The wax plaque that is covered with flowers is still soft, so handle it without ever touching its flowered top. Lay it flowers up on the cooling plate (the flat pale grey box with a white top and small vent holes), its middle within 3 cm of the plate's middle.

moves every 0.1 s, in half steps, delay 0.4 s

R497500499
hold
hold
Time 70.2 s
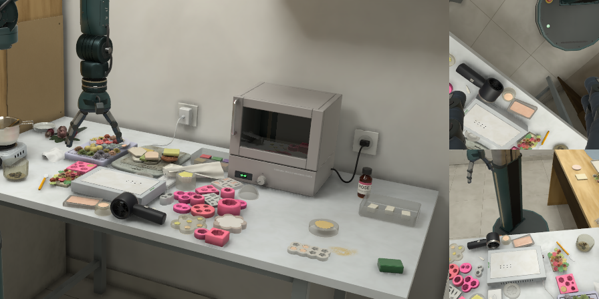C520 R430638634500600500407500463106t500437622i510562623m490562623e421524631

Re501500497
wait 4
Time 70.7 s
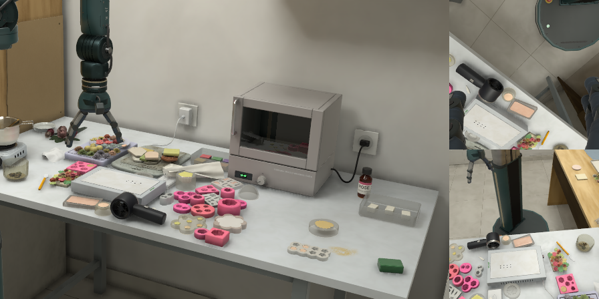C520 R430637634500600500407500463106t500437622i510562623m490562623e422524631

hold
R488492523504494498500t500503501i500498501m500498501
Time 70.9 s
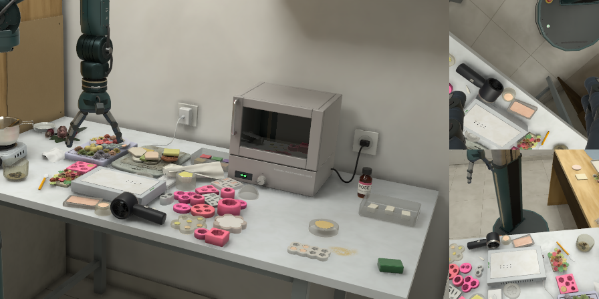C520 R430638634500600500407500463106t500437622i510562623m490562623e421524631

R478482547506488494500t500513504i500490503m500490503
R465472569510484492500t500504502i500497501m500497501
R456468586513480491500t500515504i500488503m500488503
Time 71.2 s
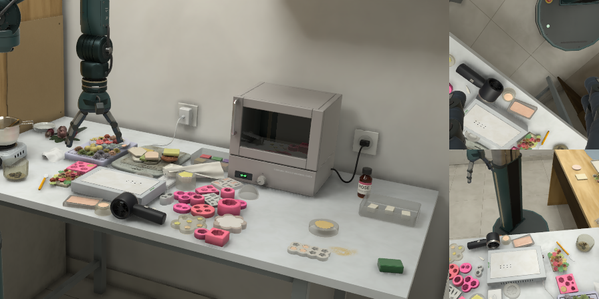C520 R430637634500600500407500463106t500437622i510562623m490562623e421524631

R454468594515476490500t500498499i500501499m500501499
R456468595515476490500t500509502i500493502m500493502
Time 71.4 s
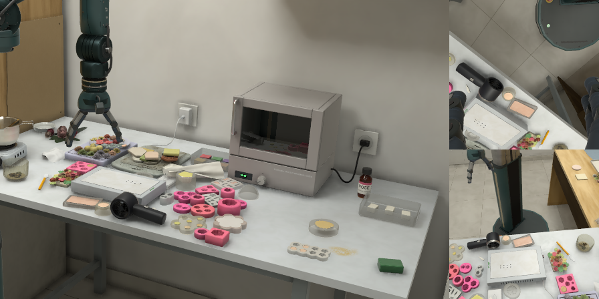C520 R428636637501600502408501460106t500438623i510561624m490561624e418522634

R456468593515476490500t500491496i500506497m500506497
R456470593515478490500t500501500i500499500m500499500
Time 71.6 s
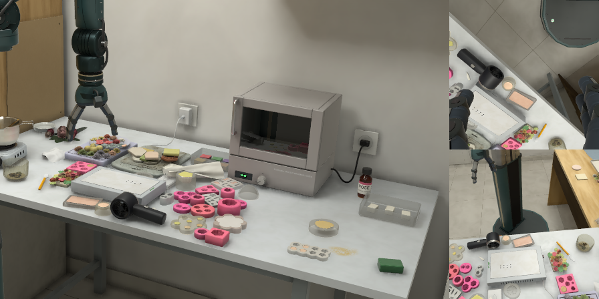C520 R425633645504600506411506454099t500444625i510557625m490557625e412519639

R456472593515478490500t500511501i500491501m500491501
R456472595517476489500t500495497i500504498m500504498
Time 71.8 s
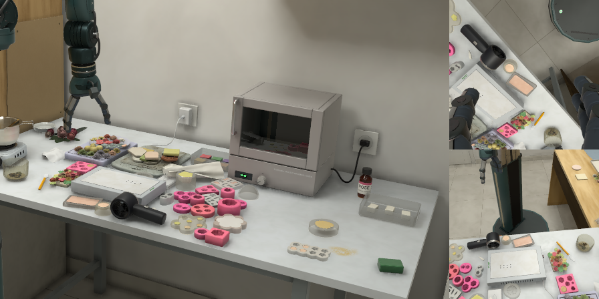C520 R420630655507599511416512447092t500447626i510554626m490554626e404517643

R456472595518476490500
R456472595516476491500
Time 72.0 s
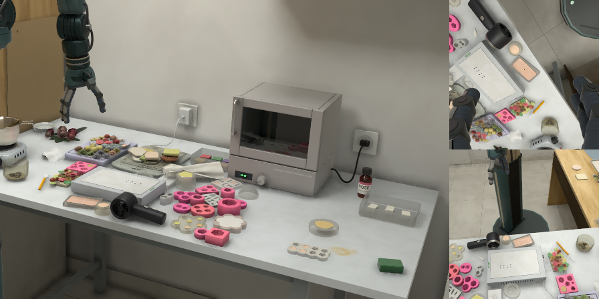C520 R415626668510598518423519439095t500445625i510555625m490555625e397515647

R457474592515476490500
R457476592515476490500
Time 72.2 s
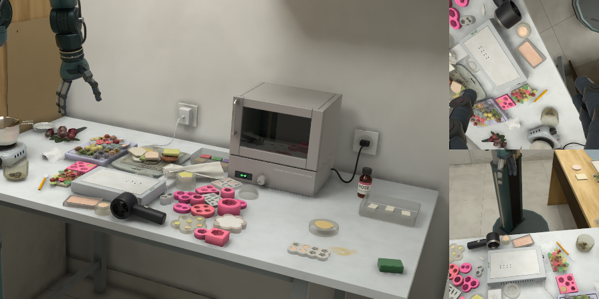C520 R411623676512597523427524436084t500452626i510550626m490550626e390514651

R456478595515476490500t500499500
R458478594515476490500i500501500m500501500
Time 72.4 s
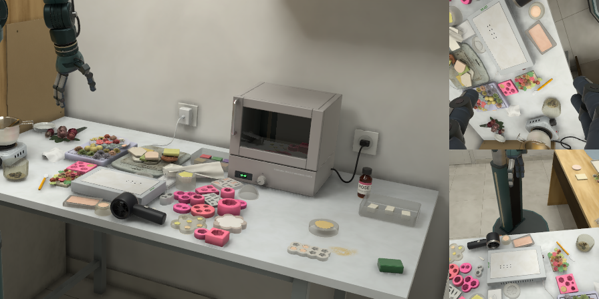C520 R405620689513594531436532430101t500442623i510557624m490557624e385513654

R463480582515480490500
R469484568514482492500
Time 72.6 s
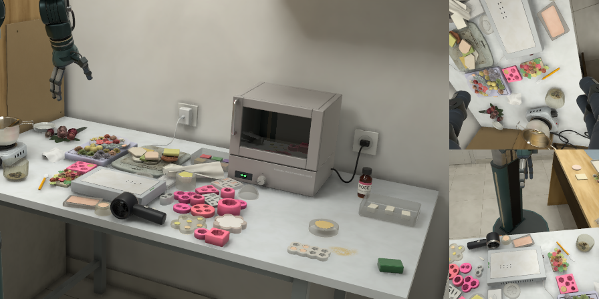C520 R401617699514592537444538426103t500441622i510558623m490558623e380513657

R476488552511486494500
R485492536507490496500
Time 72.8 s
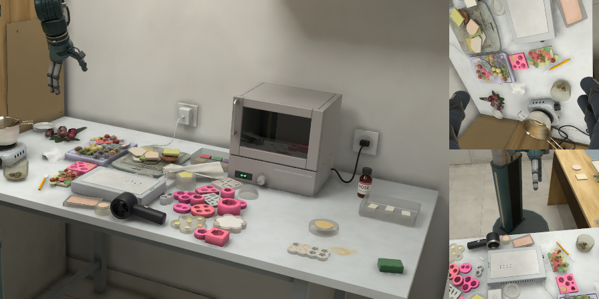C520 R397616708513590542450542424104t500440622i510559623m490559623e376514660

R494494517
R497496504502498499500
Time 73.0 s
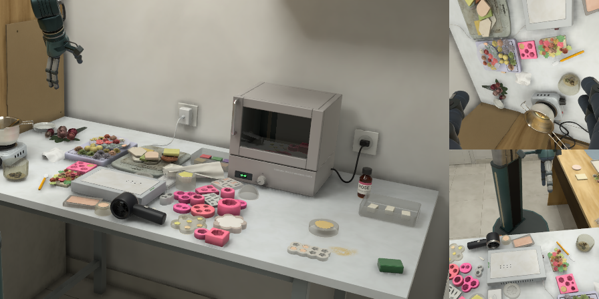C520 R394614716513587547457548423105t500440622i510559623m490559623e373516663

hold
hold
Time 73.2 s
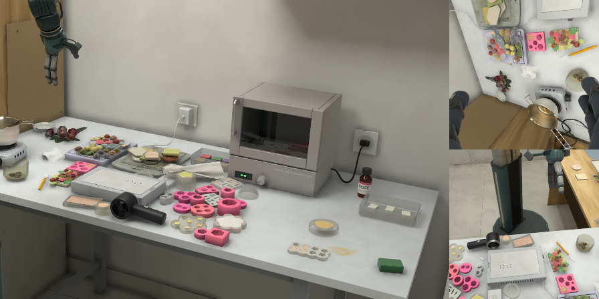C520 R391613723513585551463551423105t500440622i510559623m490559623e371516664

hold
R501500497
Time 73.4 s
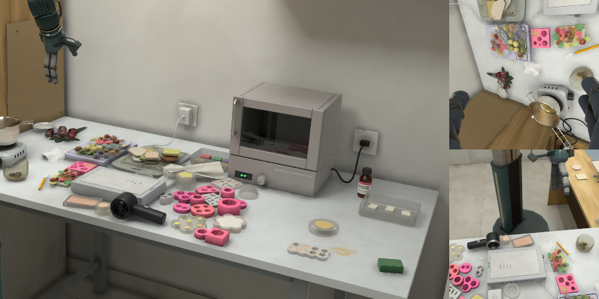C520 R391613723512585551463552423105t500440622i510559623m490559623e371517664

R501502497
R501506497e503508501
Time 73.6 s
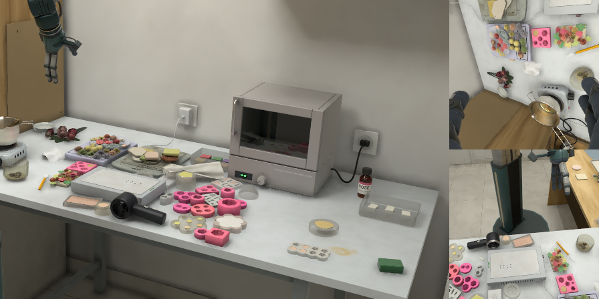C520 R391612723513585551464552423105t500440622i510559623m490559623e371517664

R499514498e502516499
R500524496e500526500
R498532496e499534498
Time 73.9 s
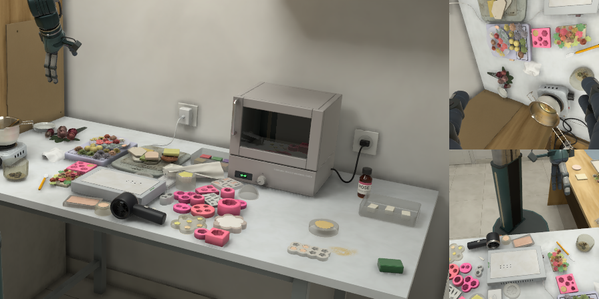C520 R391613723513585551464552423105t500440622i510559623m490559623e371517664

R499538498e500540500
R499544498e499546503
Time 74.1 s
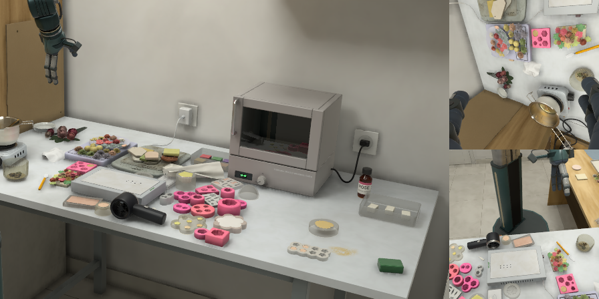C520 R391615723513585551464552423105t500440622i510559623m490559623e371518664

R501552497e499550507
R501550497e498548505
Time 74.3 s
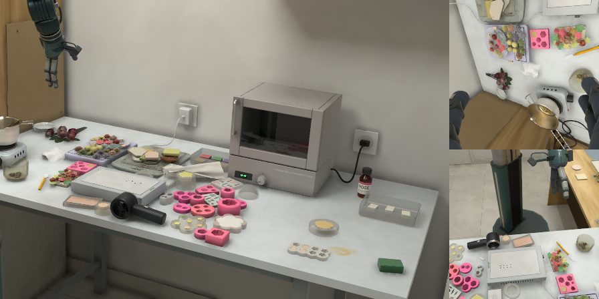C520 R391618723512585551464552423105t500440622i510559623m490559623e371522664

R499542498e499544503
R498540496e500540500
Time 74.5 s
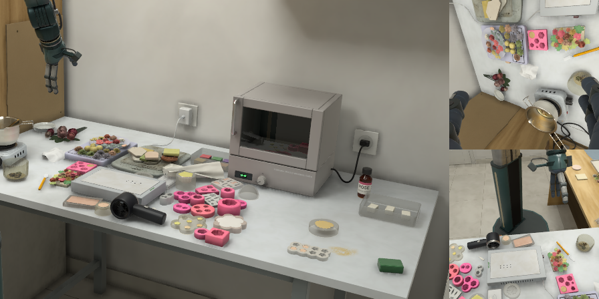C520 R391623723513585551464552423105t500440622i510559623m490559623e371527665

R500538496e499540498
R501538497e499540498
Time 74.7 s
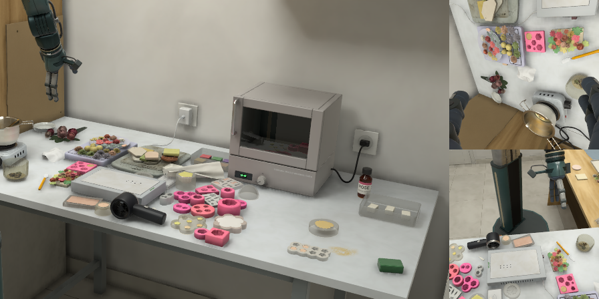C520 R391629723512585551464552423105t500440622i510559623m490559623e371532665

R499540498e500542500
R499540498e500542500
